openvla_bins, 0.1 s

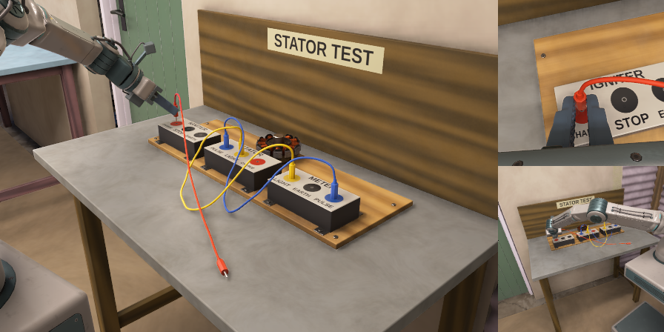R -199 -147 1245, 63 47 61, 50 35 -79, 11. Base. Camera 491, -2 -90 -43

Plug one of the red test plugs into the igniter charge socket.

128 129 129 128 129 128 1 128 128 128
